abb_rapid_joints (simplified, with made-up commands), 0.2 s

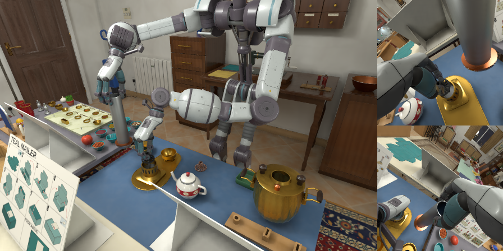R joints 88 50 -73 107 54 -71 49, 751 -179 316, 0 0 -100, 99 16 0, 47, tips 22 25 153, 30 92 154, 6 93 154. L joints 54 14 -54 92 6 -86 61, 731 -48 78, 0 0 -100, -99 -16 0, 9, tips 21 -43 153, 30 -72 153, 5 -73 154. Torso joints 530. Base. Camera 1222 633 662, -66 -57 -49, -64 77 -4
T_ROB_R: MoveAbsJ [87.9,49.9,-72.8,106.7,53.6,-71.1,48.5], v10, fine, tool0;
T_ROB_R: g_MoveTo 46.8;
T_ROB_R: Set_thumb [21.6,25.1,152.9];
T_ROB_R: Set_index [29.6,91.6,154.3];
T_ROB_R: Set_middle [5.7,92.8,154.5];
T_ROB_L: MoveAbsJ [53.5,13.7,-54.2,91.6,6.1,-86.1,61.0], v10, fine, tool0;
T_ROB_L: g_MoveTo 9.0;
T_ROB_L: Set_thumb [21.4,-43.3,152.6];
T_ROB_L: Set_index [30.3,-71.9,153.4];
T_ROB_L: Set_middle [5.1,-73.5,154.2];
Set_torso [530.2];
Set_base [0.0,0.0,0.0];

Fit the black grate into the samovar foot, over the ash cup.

T_ROB_R: MoveAbsJ [88.0,50.0,-72.7,106.8,53.7,-71.2,48.5], v20, fine, tool0;
T_ROB_R: g_MoveTo 32.1;
T_ROB_R: Set_thumb [23.0,53.0,146.0];
T_ROB_R: Set_index [29.0,72.8,150.2];
T_ROB_R: Set_middle [5.9,82.2,151.8];
T_ROB_L: MoveAbsJ [53.2,13.7,-54.3,91.2,5.8,-85.5,61.2], v30, fine, tool0;
T_ROB_L: g_MoveTo 0.0;
T_ROB_L: Set_thumb [21.2,-55.4,149.0];
T_ROB_L: Set_index [29.8,-64.2,150.7];
T_ROB_L: Set_middle [6.6,-68.4,151.2];
Set_base [-0.1,0.0,0.0];
